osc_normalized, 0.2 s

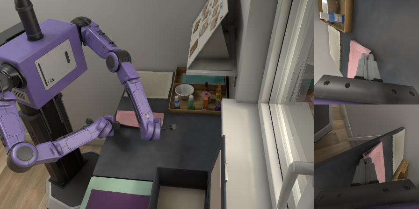R 309 79 792, -27 72 -64, -23 60 77, 4. L 511 154 791, -27 72 -64, 22 -60 -77, 4. Base. Camera 1075 -710 1829, -41 63 -66, 87 49 -7

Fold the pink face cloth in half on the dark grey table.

[0.000, 0.000, 0.000, 0.000, 0.000, 0.000, 0.52, 0.000, 0.000, 0.000, 0.000, 0.000, 0.000, 0.53, 0.000, 0.000, 0.000]
